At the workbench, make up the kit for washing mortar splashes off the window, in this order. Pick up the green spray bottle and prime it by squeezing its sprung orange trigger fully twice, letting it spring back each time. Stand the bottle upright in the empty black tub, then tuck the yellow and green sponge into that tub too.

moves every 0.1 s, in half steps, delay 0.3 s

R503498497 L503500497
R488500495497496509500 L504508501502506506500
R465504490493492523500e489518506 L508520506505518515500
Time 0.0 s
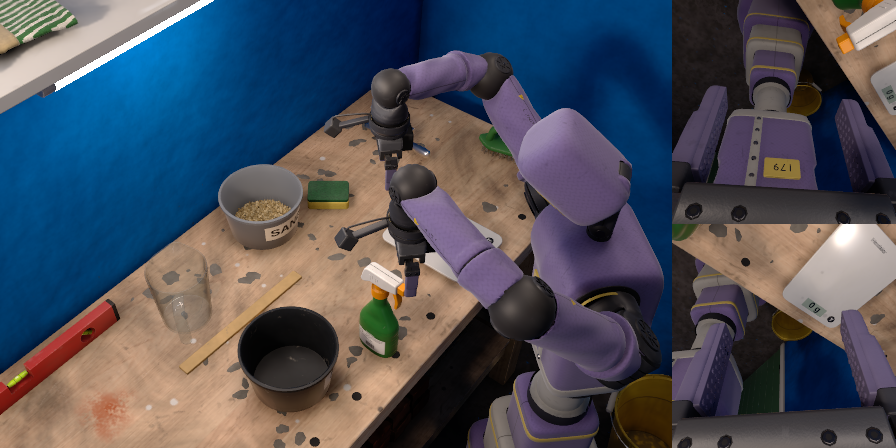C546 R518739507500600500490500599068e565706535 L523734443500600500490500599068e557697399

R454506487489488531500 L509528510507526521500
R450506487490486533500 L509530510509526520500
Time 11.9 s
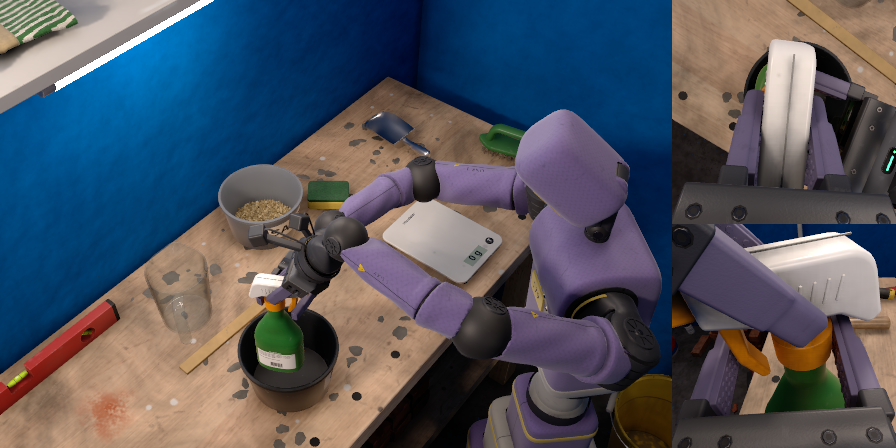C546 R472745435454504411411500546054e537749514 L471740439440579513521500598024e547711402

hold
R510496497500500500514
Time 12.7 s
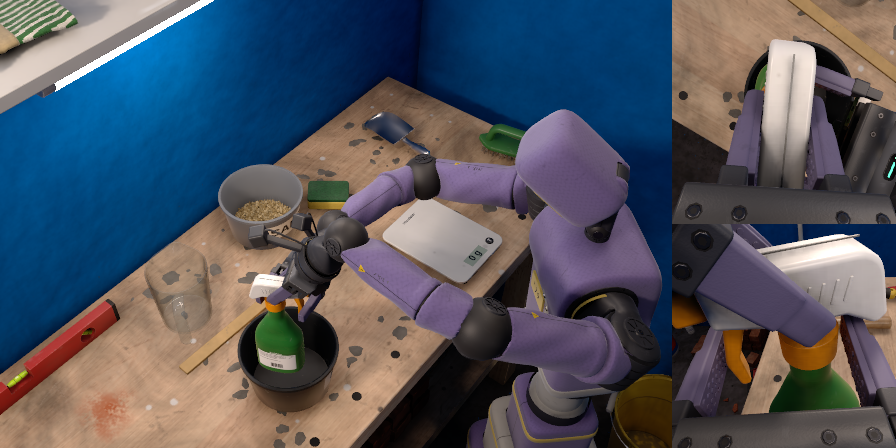C546 R473745435454504411411500546068e538748514 L471740439440579513521500598024e547711402

hold
R516496518
R527496540
R537498564503500503500
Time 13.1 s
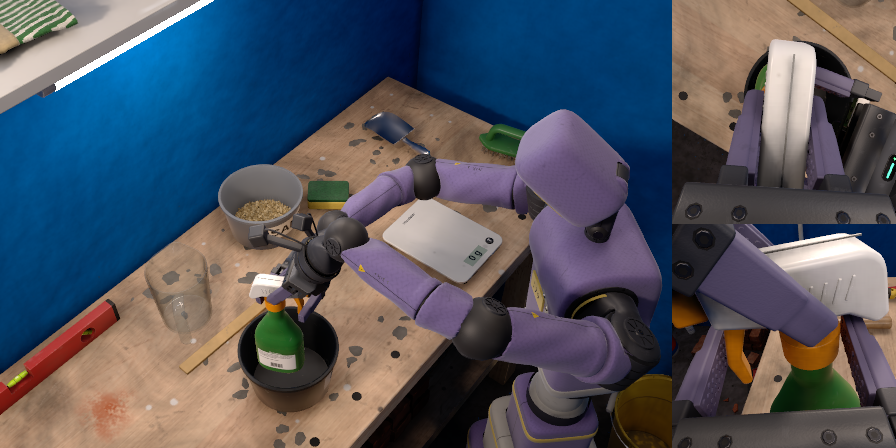C546 R473745435454504411411500546068e538748514 L471740439440579513521500598024e547711402

R542500579506502506500e541498562 L506498500501502502500
R536506579513506515500 L500510506500516500500
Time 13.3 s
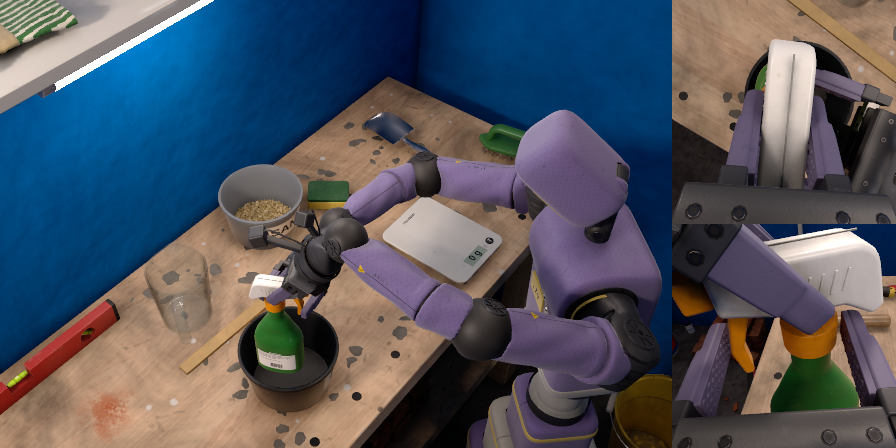C546 R475745438454504411411500546068e539748516 L471740439440579513521500598024e547711402

R526512569521510520500 L494530513502528499500
R519516559526512523500 L491558511502528499500
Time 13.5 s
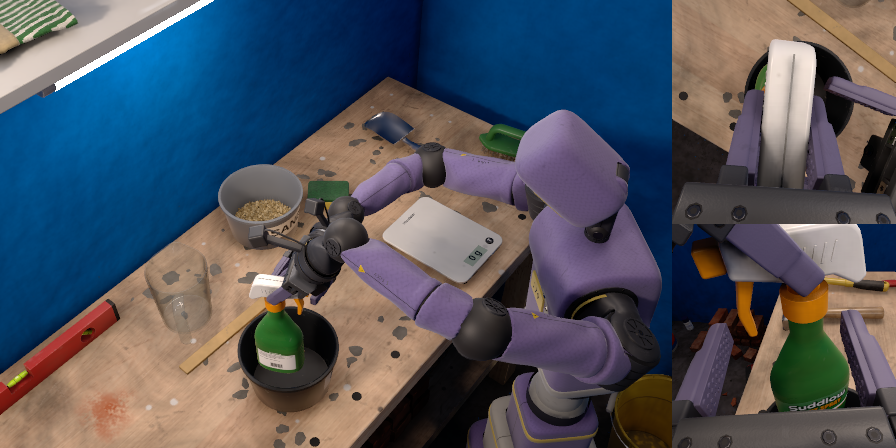C546 R479745446453504412411498546068e542748523 L471740439440579513522500598024e547711402

R515518552527512525500 L496578506500520500500
R514516550525512526500 L503584501500510500500e487540498
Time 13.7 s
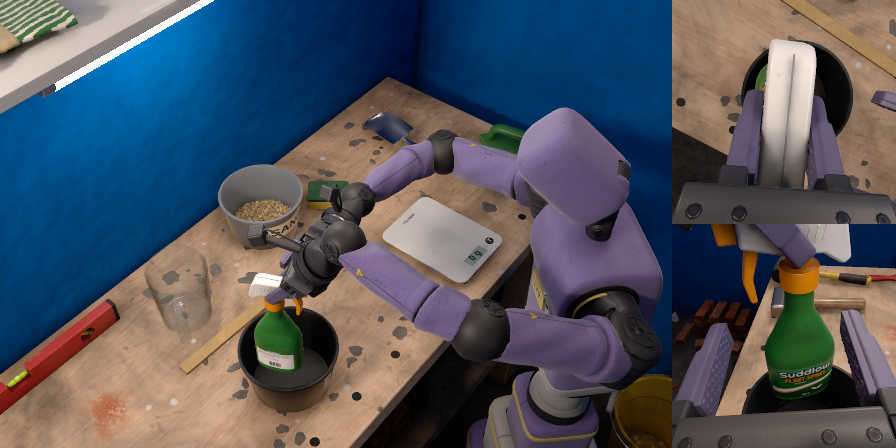C546 R482746455450506414414489549068e548747530 L470742441441579518530500596024e546712401

R516514550525512526500 L510580497
R516514550527512525500 L511562496
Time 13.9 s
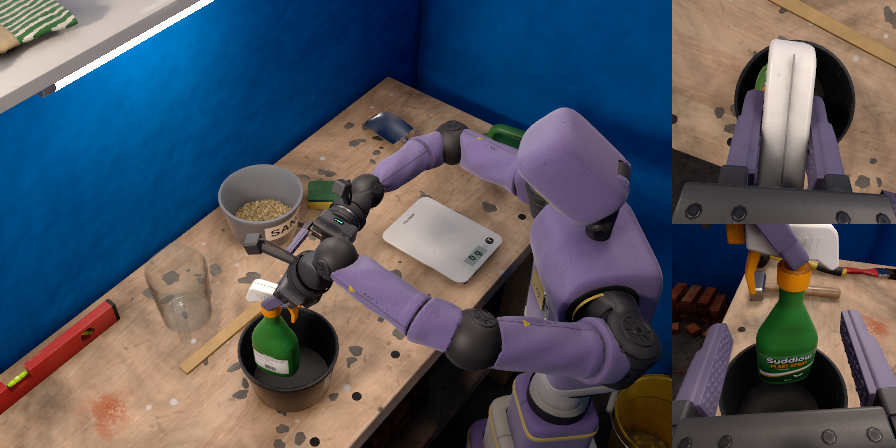C546 R483748460447509416416480551068e552746535 L469747442442578524537499593024e544717401

R514516550526512523500 L510542497
R513516548524512524500 L508528498
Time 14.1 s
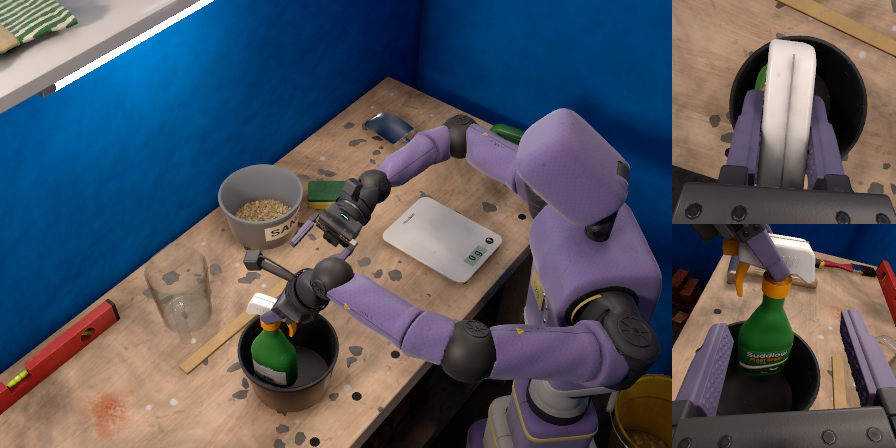C546 R484751467440512421423464552068e557745539 L468760443443578527541499591024e543721399

R512514544524510524500 L508518498
R510506524515506514500 L508506498500500500500
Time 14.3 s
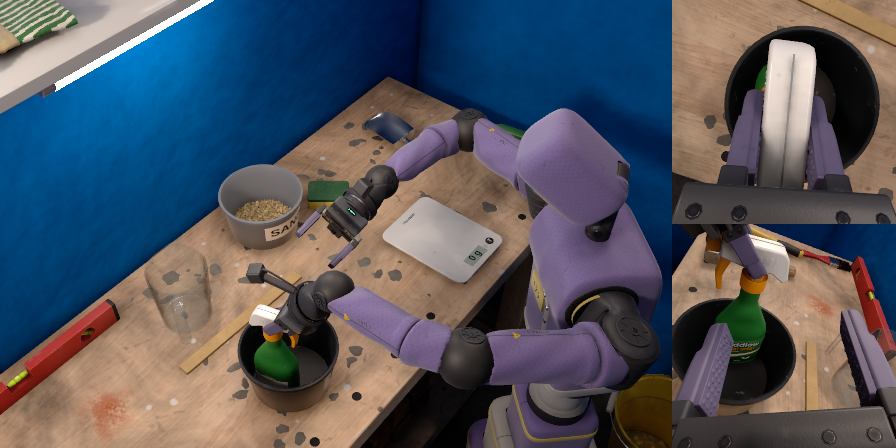C546 R486752473435514425430451552068e561743542 L468766443443578526541499591024e543725398

R506500504
hold
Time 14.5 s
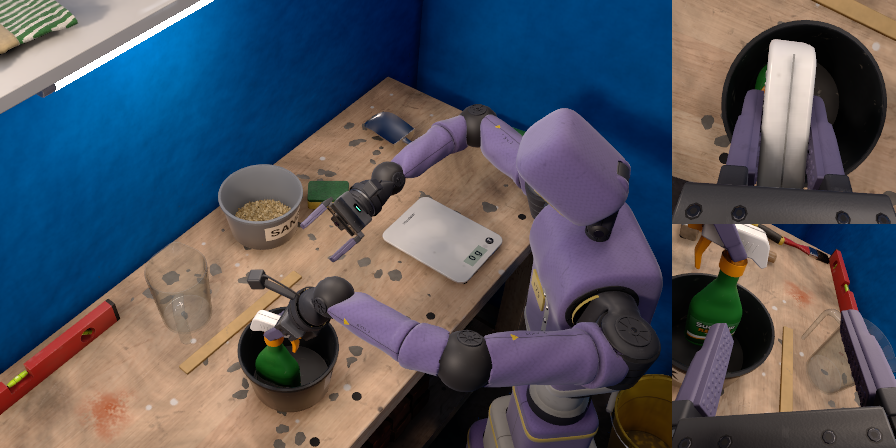C546 R487755479431515429437440549068e565743545 L468769443444578526541499591024e542726399

hold
hold
